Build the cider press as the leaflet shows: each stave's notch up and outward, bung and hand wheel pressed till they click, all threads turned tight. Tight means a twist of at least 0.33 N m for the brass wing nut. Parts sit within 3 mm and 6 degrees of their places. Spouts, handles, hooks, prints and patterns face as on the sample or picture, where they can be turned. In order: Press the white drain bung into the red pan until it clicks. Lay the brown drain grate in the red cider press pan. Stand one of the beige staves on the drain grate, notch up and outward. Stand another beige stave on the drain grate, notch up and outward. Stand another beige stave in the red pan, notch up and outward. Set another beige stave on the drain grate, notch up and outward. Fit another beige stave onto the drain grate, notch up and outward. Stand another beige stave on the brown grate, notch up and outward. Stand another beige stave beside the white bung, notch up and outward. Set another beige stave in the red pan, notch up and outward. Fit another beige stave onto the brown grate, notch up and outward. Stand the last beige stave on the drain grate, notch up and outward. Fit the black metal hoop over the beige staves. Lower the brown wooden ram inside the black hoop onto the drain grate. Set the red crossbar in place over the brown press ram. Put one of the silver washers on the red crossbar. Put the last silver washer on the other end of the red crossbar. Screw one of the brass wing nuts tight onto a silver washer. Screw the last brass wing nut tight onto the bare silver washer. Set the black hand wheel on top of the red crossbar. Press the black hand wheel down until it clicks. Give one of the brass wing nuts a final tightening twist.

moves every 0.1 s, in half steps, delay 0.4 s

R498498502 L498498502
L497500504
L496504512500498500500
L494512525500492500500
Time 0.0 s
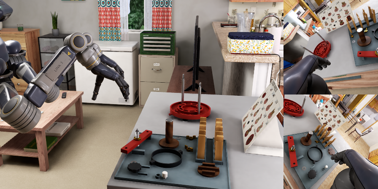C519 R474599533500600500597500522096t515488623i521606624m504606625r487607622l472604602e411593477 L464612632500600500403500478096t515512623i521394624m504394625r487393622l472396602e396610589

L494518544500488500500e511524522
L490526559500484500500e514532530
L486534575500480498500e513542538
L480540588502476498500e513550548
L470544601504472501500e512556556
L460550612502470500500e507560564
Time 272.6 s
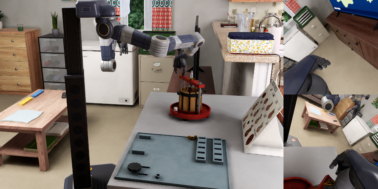C519 R559622713501600501440500580029t511516624i515575625m506544574r490540566l479539559e524570640 L468618841501600491469492405096t515512623i521394624m504394625r487393622l472396602e445627779

R528488505t495505499e512484521
R512476499t494502500
R502474498t495499500
R501478494t497501501i500496500
R504486476t500502500i500495499
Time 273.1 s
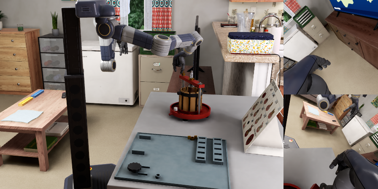C519 R560622724500600500440500580027t520517624i515575625m506544574r490540566l479539559e528571649 L468618841501600491469492405096t515512623i521394624m504394625r487393622l472396602e445627779

R510494457i500497500
R513498447
R513500451t501505500i501495500m500500499r500500499l500500499e494496481
R507504469t500499500i500499500m500500501r499500500l500499500e497494490
R501510488t501504500i501495499m500500499r500500499
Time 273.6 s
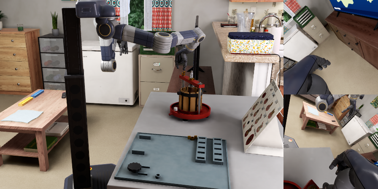C519 R563617722500600501440500580021t514522624i515573625m506544574r490540566l479539559e529567649 L468618841501600491469492405096t515512623i521394624m504394625r487393622l472396602e445627780

R498518500t500500501i499499500m500500501r500500501l500500501
R498522502t500504500i500496500m499500500r501500500l500501500
R498522502t501508498i501492498m500500498r500501498l500501498
R498518500t500499500i500501500m500500501r500500501l501500500
R498510498i499503501m500500501r500500501l500499501
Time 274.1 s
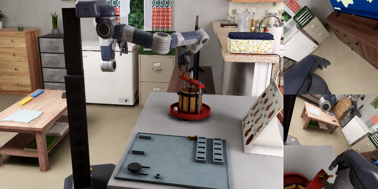C519 R566618713500600501440499580017t515525624i515570625m506543574r490540565l479539559e527567644 L468618841501600491469492405096t515512623i521394624m504394625r487393622l472396602e445627779

hold
hold
hold
R496498500500516500500t500505500i500494500
R498498500500530500500i500493500
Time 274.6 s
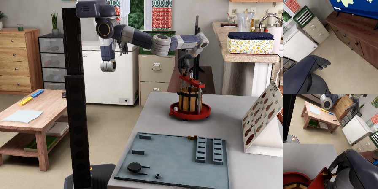C519 R566624713500600501440500580013t515527624i515567625m506543574r490540566l479539559e526570645 L468618841501600491469492405096t515512623i521394624m504394625r487393622l472396602e445627779

R498498500500522500500t500505500i500493500
R496498500500510500500t500504500i501493500
R498498500500522500500t500504500i500498499e490498479
R498500498500540500500t501506498i502491497l501500499
R498500498500552500500t502517494i503481493m500500497r499500497l501501498
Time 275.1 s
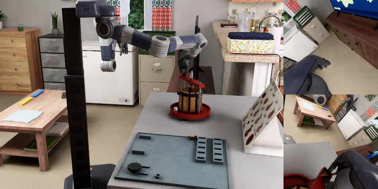C519 R566623713500600500451500587009t515530624i515564626m506543574r491540566l478539560e525571642 L468618841501600491469492405096t515512623i521394624m504394625r487393622l472396602e445627779

R498498498500560500500t504525490i505472488l501500497e470504453
R498498498500568500500t505527489i505471487m500500497r500500497l501500497
R496498498500576498500t507528489i506471487m500500497r500500497l501500497e470486453
R496498498500580498500m500500497r500500497
R494498497502580500500m500500497r500500497l500500498e476508476
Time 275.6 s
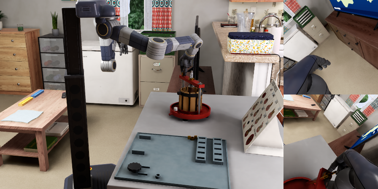C519 R566624713500600500482500598006t513532624i516561626m506544573r490540565l479539559e521572635 L468618841501600491469492405096t515512623i521394624m504394625r487393622l472396602e445627780

R494498499500580500500m500500497r500500497l500500498e476548494
R494498501500582500500e480576516
R496498502500584500500t508527489m500500497r500501497l500501498e489576531
R496498502500584500500
R496498502500578500500t509528488m500500497l500501498
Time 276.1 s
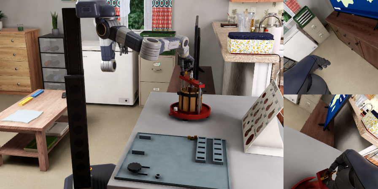C519 R566624713500600500551500586005t512533624i515561626m506544568r490540560l479539555e513571624 L468618841501600491469492405096t515512623i521394624m504394625r487393622l472396602e445627780

R496498502500570500500
R496496502498560500500m500501498r499501499l500501499
R498496504498554500500e528504547
R498498504498540500500
Rr500502499l500501500
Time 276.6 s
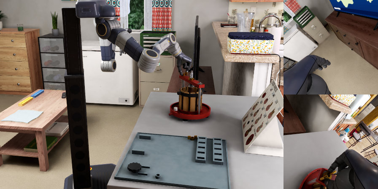C519 R566624712500600501596500528005t513532624i515560625m506544564r490541557l479540552e511586631 L468618841501600491469492405096t515512623i521394624m504394625r487393622l472396602e445627780

R498496504498504500500
hold
R498496504500500500500
R498496504500514500500
R498498504500538500500
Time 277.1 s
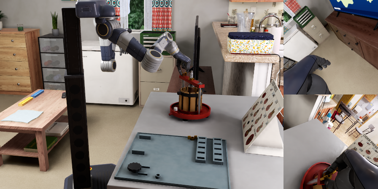C519 R566624712500600501600500494006t513532624i515560625m506545563r490542556l478541551e516588640 L468618841501600491469492405096t515512623i521394624m504394625r487393622l472396602e445627780

R498498504500562500500e526502561
R500496504500580502500t510529488i505473488
R500496504498582502500
R500498504498572500500e525488571
R500498504500552500500e530462539
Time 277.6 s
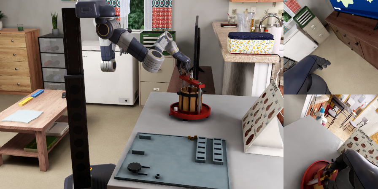C519 R566624712501600501597500475005t513532624i515560625m506545563r490543556l478542551e517589643 L468618841501600491469492405096t515512623i521394624m504394625r487393622l472396602e445627780

R500496502500524500500t513529488
R500496502
hold
Rt515529487
R500496504500498500500t508515496i501486495
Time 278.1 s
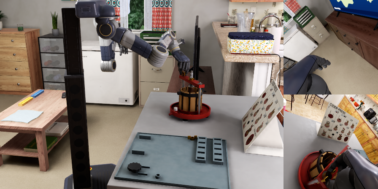C519 R566624712500600501566500425005t510532624i517560626m506545563r490543556l478542551e524587659 L468618841501600491469492405096t515512623i521394624m504394625r487393622l472396602e445627780

R500496504500490500500t499500500i500499500
R500498502498484500500t499499500i500501500
R500498502498482500500t500498500i501502500
R498496502500486500500t501497499i501503499
R498494500500490502500t502494500i500506500m500500502r500499502l500499501e503490490
